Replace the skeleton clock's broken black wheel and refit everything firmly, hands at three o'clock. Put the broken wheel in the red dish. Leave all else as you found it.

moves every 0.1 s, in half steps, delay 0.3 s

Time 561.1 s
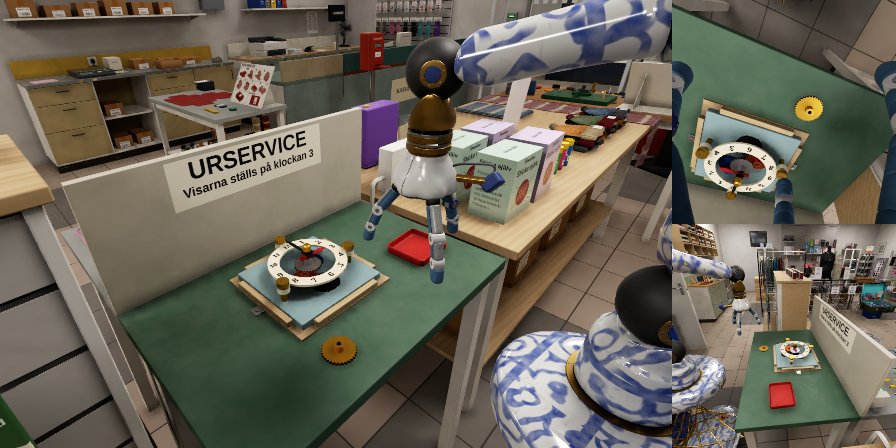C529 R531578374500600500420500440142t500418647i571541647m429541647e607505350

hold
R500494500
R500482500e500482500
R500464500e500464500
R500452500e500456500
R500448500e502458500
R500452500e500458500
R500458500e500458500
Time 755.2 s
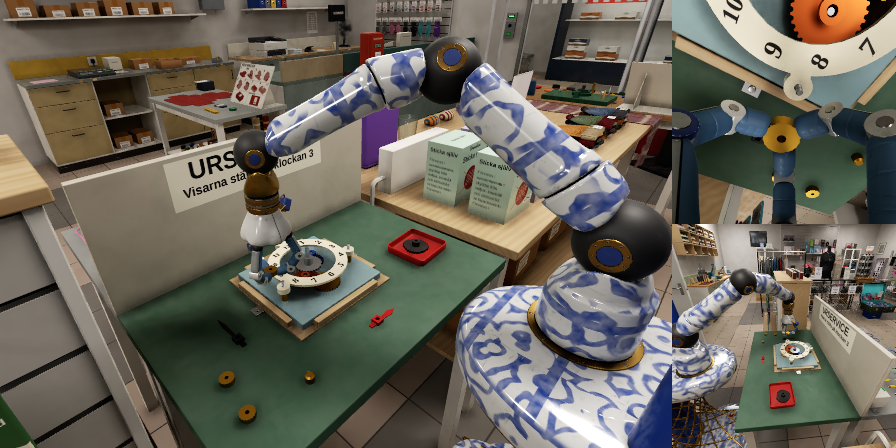C529 R467610400499600500574501433019t500481632i514508632m486508631e542520403

R505502505498466500500
R505504505500472500500
R502502502500484500500t500507496i492493495m508495495
Rt500506497i494494496m506496497
hold
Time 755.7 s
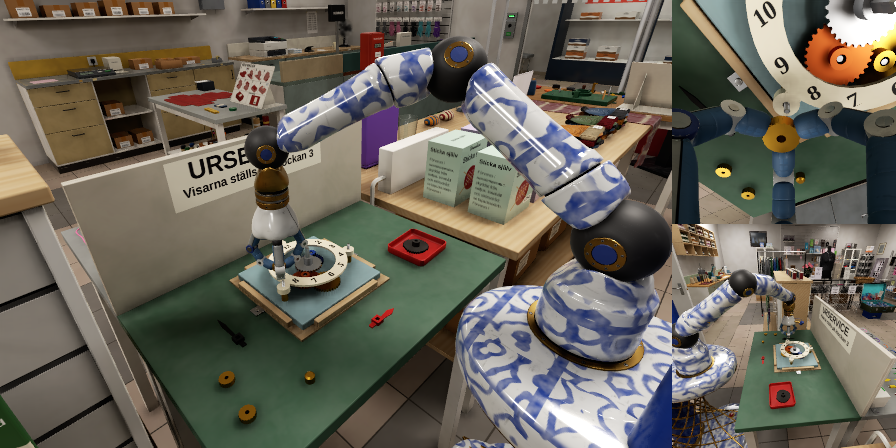C529 R470610402499600499594501467019t500481632i514508632m486508631e546520408

R500500500500500500500
R500502500
R504512499502500500500
R506524499504500501500
R506526499504500501500
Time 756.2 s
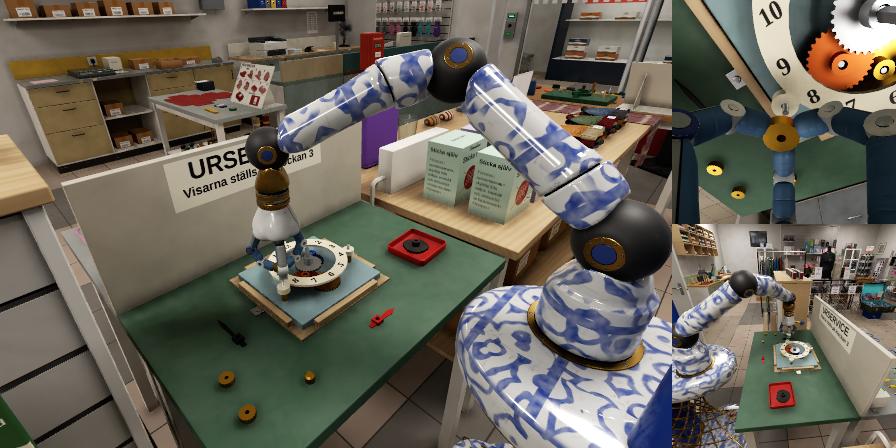C529 R470610403499600499597501474019t500480632i515508632m486508632e546521409

R504518497
R502514498
R500512500
Rm506495495
hold
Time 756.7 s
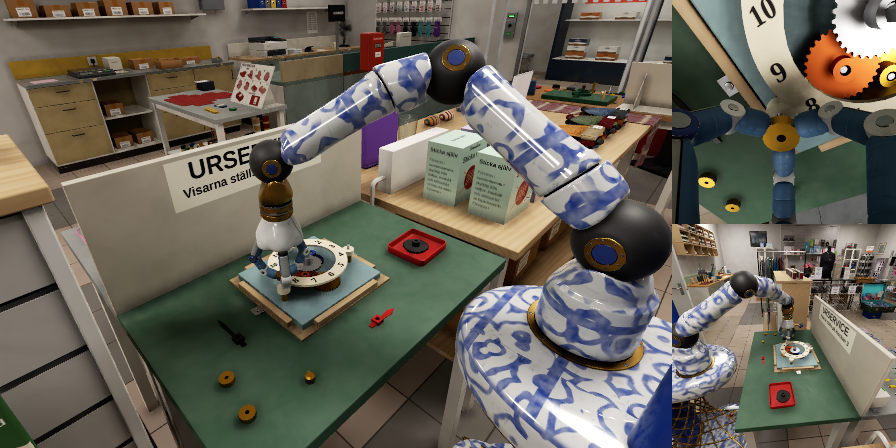C529 R471616402499600501597502474019t500480632i515508632m486508632e546521409

hold
R500502500
R500508500
R500512500
R500512500
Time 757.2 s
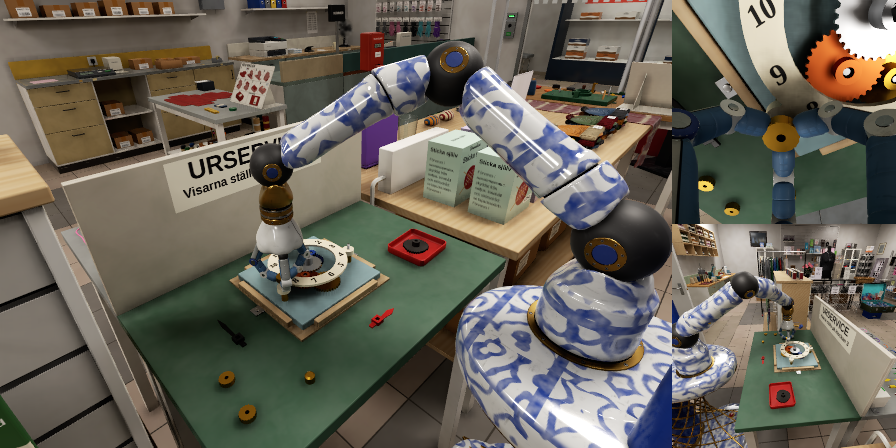C529 R471617403499600501597502474019t500480632i515508632m486508631e545522409

R502510502500512500500
R500506502500534500500t500507496i494493495m506494496
R500502502500564500500t500508496i493493495m507494496
R500500502500590500500t500509495i492492494m508493494
R500502502500606500500i491492494m509492494
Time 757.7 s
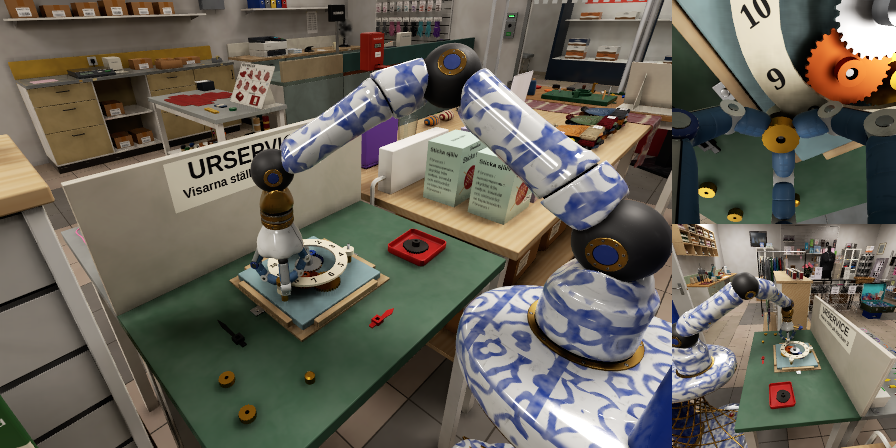C529 R471619402498600501595502468019t500480632i514508631m486508631e544523409

R501502504500612502500
R503500504498614502500
R503500504498614502500
R502502502498614500500
R502502502500614500500
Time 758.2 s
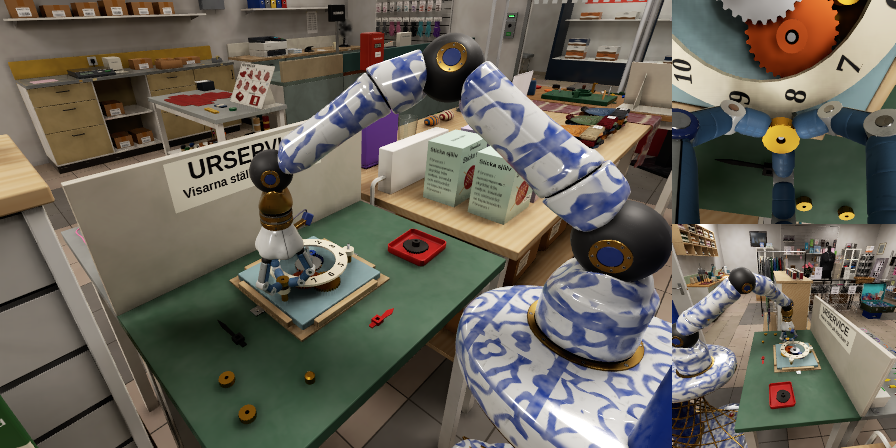C529 R471619402498600502536502407019t500481632i514508631m485508631e542519402

R503500504500614500500
R505500503500614502500
R502502502498614502500
R502500502498614502500
R504500501500614502500
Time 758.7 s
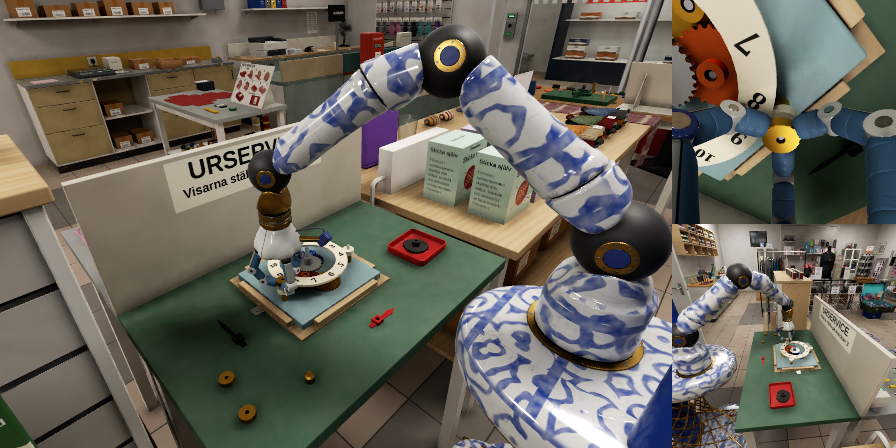C529 R470619402499600502437501422019t500481632i514508632m485508631e540516394

R504502499500614502500
R502502500498614502500
R502500500498612502500
R504500497498614502500
R504502497498614502500
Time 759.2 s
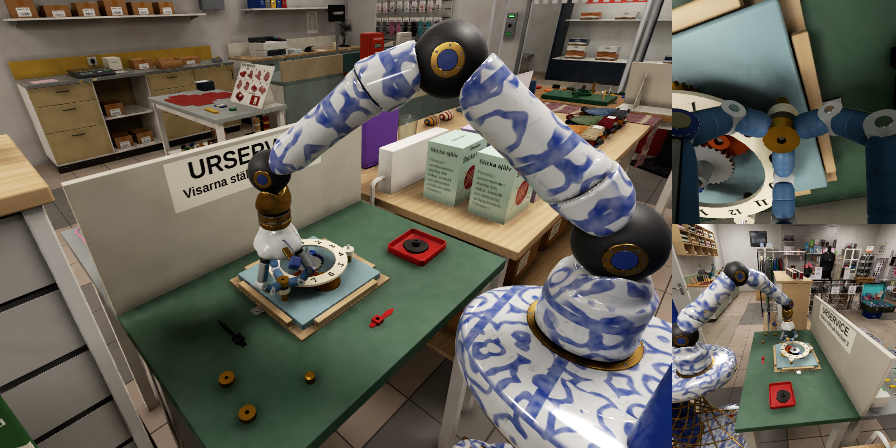C529 R470619402498600502401498515019t500481631i514508632m485508632e537514386

R502502498500614502500
R502500498500612502500
R501502496498612502500
R499502496498614502500m510492492
R499500496500614502500
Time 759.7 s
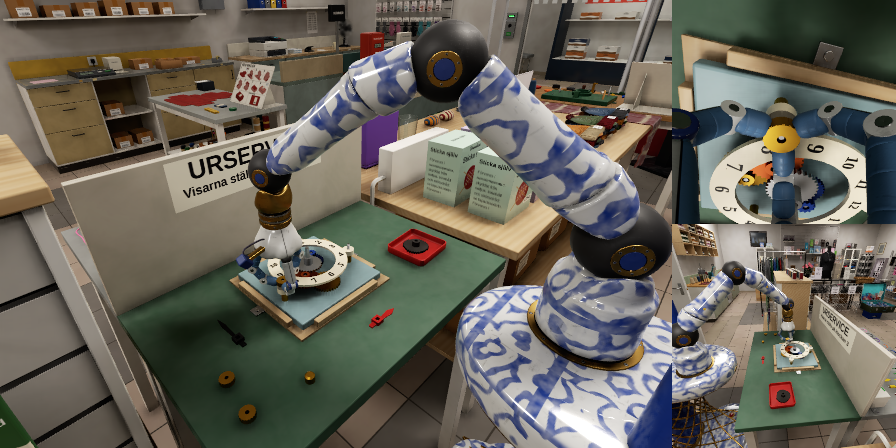C529 R470619403499600502454498589019t500481631i514508632m485508632e535514378

R497500496500612502500
R497502496500614502500
R497502496501614504500
R497500496501614504500
R498502498498612502500
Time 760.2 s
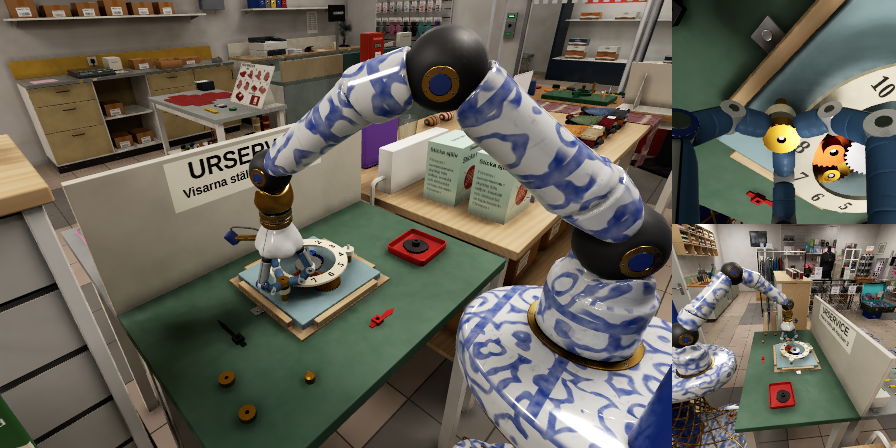C529 R470620403499600501553500585019t500481631i514508632m486508631e532515371

R496502499498612502500
R496500499501614504500
R496500501500588502500
R496500501500544502500
hold
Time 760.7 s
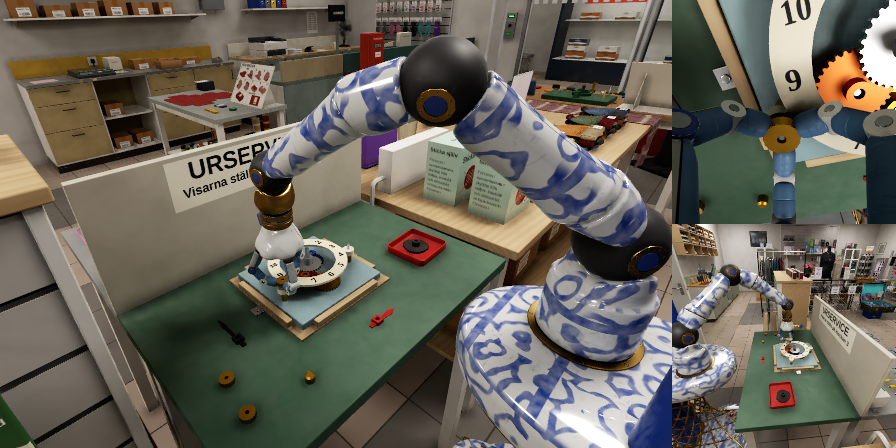C529 R471620402498600501599502487019t500481631i514508632m486508631e529517363

R498500500500502500500
Rm508491493
hold
R500500500500498500500t500505498i495495497m504495497
R498500502500492498500t500501500i499500500m501500500
R498500502500480498500t500499500i501500500m500501500
